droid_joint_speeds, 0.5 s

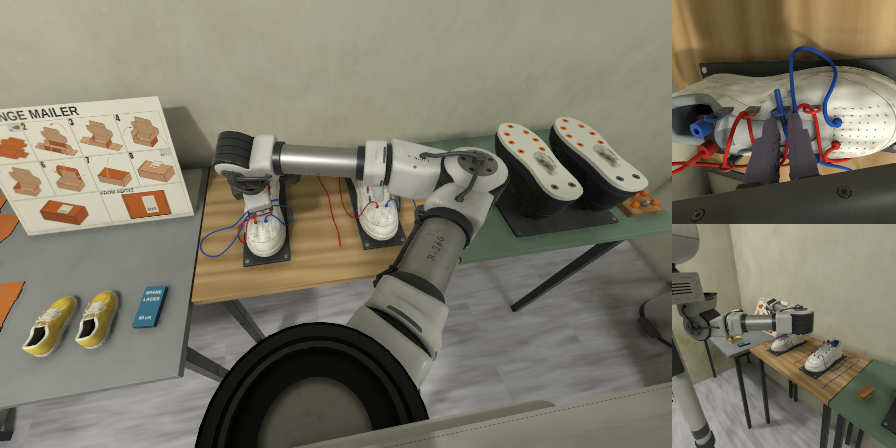R joints 49 90 -91 124 -112 85 158, 714 86 106, 38 -1 -92, -91 -15 -38, 9. Torso joints 616. Base. Head -9 54. Camera 243 -12 619, 59 -10 -80, -16 -99 0

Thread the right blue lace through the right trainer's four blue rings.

[0.03, 0.02, 0.04, 0.02, 0.04, 0.02, -0.02, 0.89, 0.000, 0.000, 0.000, 0.000, 0.00, 0.00]
